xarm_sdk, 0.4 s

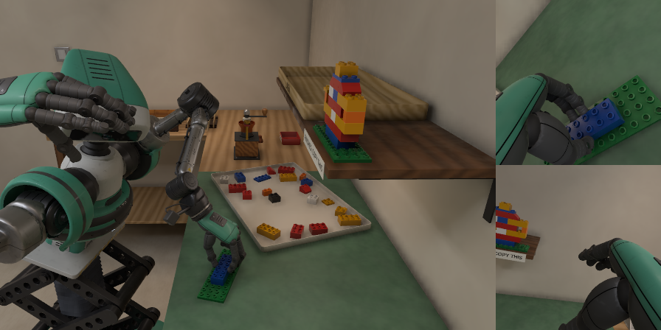R 403 -440 465, 58 42 -70, 80 -12 59, 96, tips 15 -12 123, 21 106 124, 4 106 125, -13 107 122, -28 104 102. L 482 -119 30, 1 0 -100, -100 7 -1, 25, tips 15 -26 124, 24 -66 125, 6 -66 125, -10 -43 56, -22 -42 51. Base. Camera 683 -866 621, -17 91 -39, 98 19 1
right.set_servo_cartesian([403.2, -440.2, 464.8, 140.1, -23.8, 99.9])
right.set_gripper_position(850)
right.move_thumb(14.9, -12.0, 123.1)
right.move_index(21.1, 105.7, 124.2)
right.move_middle(3.9, 106.4, 125.3)
right.move_ring(-12.5, 106.7, 121.6)
right.move_little(-28.2, 104.4, 102.2)
left.set_servo_cartesian([481.8, -118.8, 30.4, -179.5, 0.1, -94.2])
left.set_gripper_position(225)
left.move_thumb(14.9, -25.9, 123.9)
left.move_index(24.1, -66.3, 124.9)
left.move_middle(6.4, -66.2, 125.1)
left.move_ring(-10.1, -42.5, 55.9)
left.move_little(-21.7, -41.7, 51.3)
base.move(0.0, 0.0, 0.0)

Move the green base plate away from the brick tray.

right.set_servo_cartesian([403.9, -440.5, 464.1, 140.2, -23.8, 99.9])
right.move_index(21.1, 105.6, 124.2)
right.move_middle(3.9, 106.3, 125.3)
right.move_ring(-12.6, 106.7, 121.6)
left.set_servo_cartesian([482.1, -118.9, 31.1, -179.7, 0.3, -94.3])
left.set_gripper_position(229)
left.move_thumb(14.9, -24.6, 124.0)
left.move_index(24.1, -67.3, 124.9)
left.move_middle(6.5, -67.3, 125.1)
left.move_ring(-10.2, -42.8, 55.5)
left.move_little(-21.1, -41.1, 51.7)
